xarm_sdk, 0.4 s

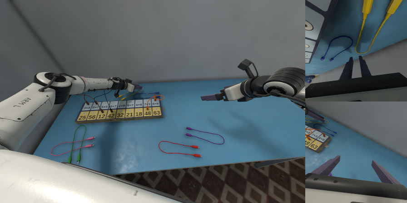R 594 -201 227, 61 23 -76, 54 -82 18, 128. L 747 284 47, 72 -32 -62, 40 92 -1, 24. Base. Head 14 48. Camera 146 19 588, 65 16 -74, 24 -97 0
right.set_servo_cartesian([594.0, -200.8, 227.4, 166.7, -38.8, 41.7])
right.set_gripper_position(850)
left.set_servo_cartesian([746.6, 283.8, 46.5, -179.1, 52.0, 157.2])
left.set_gripper_position(158)
base.move(0.0, 0.0, 0.0)
head.move(14.1, 48.1)

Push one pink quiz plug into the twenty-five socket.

right.set_servo_cartesian([593.9, -200.9, 227.3, 166.8, -38.8, 41.7])
left.set_servo_cartesian([746.8, 285.5, 42.9, -179.4, 52.1, 157.3])
base.move(-0.1, 0.0, 0.0)
